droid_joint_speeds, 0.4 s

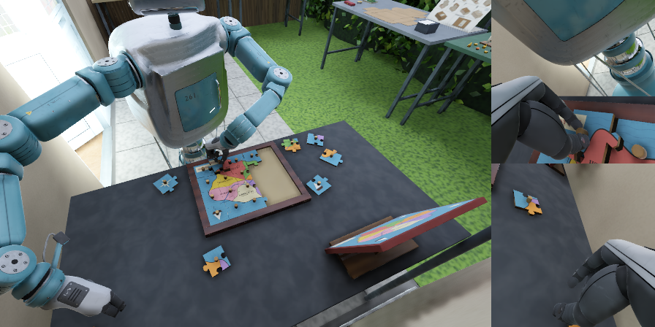R joints 99 81 -107 63 131 -50 -59, 492 -587 76, 0 1 -100, 91 42 1, 16, tips 15 25 125, 15 69 126, 6 43 74. L joints 81 -3 -87 78 107 -83 -81, 335 -97 55, 0 0 -100, 94 35 0, 2, tips 15 -33 124, 16 -57 126, 7 -44 68. Torso joints 256. Base. Camera 796 -450 677, -45 49 -75, 74 67 -1

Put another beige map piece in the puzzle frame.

[-0.42, -0.40, 0.12, -1.01, 0.36, 0.11, 0.10, 0.83, 0.000, 0.000, 0.000, 0.000, 0.000, 0.000, 0.000, 0.000, 0.000, -0.01, 0.00, 0.00, 0.00, -0.01, 0.00, 0.00, 1.00, 0.000, 0.000, 0.000, 0.000, 0.000, 0.000, 0.000, 0.000, 0.000, 0.000, 0.000, 0.000, 0.000]
